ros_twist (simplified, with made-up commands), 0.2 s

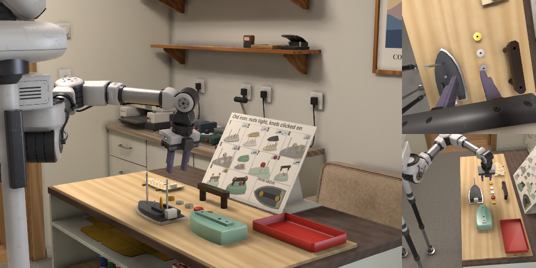R 710 75 146, 0 25 -97, 100 0 0, 44. Base. Camera -355 -1483 580, 59 79 -17, 80 -60 0

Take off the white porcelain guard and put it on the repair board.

twist: {linear: {x: -0.137, y: -0.149, z: 0.093}, angular: {x: 0.19, y: -0.01, z: -0.01}}
gripper: {position: 0.044}
cmd_vel: {linear: {x: 0.000, y: 0.000}, angular: {z: 0.00}}
